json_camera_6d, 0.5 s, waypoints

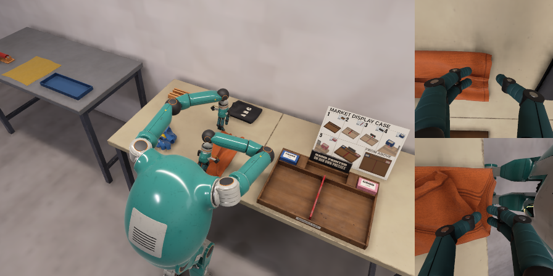R -26 195 1679, -14 87 48, -46 37 -81, 9, tips 0 -13 145, 12 13 147, -12 13 147. L 105 -77 1899, 7 73 68, 49 -62 61, 43, tips 0 31 146, 12 -29 147, -12 -30 147. Base. Camera 2176, -1 -71 -71
{"right": {"position": [-0.026, 0.195, 1.679], "rotation": [0.878, 0.334, -0.343, -0.456, 0.371, -0.809], "gripper": 0.009, "thumb": [0.000, -0.013, 0.145], "index": [0.012, 0.013, 0.147], "middle": [-0.012, 0.013, 0.147]}, "left": {"position": [0.105, -0.077, 1.899], "rotation": [-0.868, -0.293, 0.400, 0.491, -0.622, 0.609], "gripper": 0.043, "thumb": [0.000, 0.031, 0.146], "index": [0.012, -0.029, 0.147], "middle": [-0.012, -0.030, 0.147]}, "base": [0.000, 0.000, 0.000]}

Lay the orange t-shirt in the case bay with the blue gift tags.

{"right": {"position": [0.100, 0.070, 1.741], "rotation": [0.876, 0.364, -0.316, -0.476, 0.543, -0.692], "gripper": 0.044, "thumb": [0.000, -0.031, 0.145], "index": [0.012, 0.030, 0.147], "middle": [-0.012, 0.030, 0.147]}, "left": {"position": [0.108, -0.071, 1.906], "rotation": [-0.870, -0.288, 0.401, 0.488, -0.624, 0.611], "gripper": 0.043, "thumb": [0.000, 0.031, 0.146], "index": [0.012, -0.030, 0.147], "middle": [-0.012, -0.030, 0.147]}, "base": [0.000, 0.000, 0.000]}
